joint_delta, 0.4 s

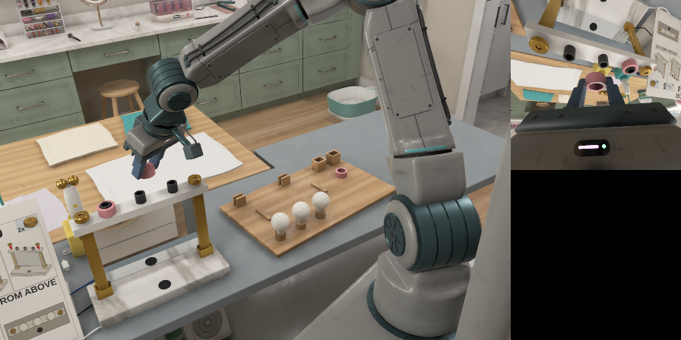R joints 34 28 69 114 -61 39 -120, 571 170 302, 50 8 -86, -16 99 0, 34. Torso joints 602. Camera -158 560 759, 62 -59 -51, -71 -70 -5

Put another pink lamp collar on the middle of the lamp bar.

R419526435496432487568490
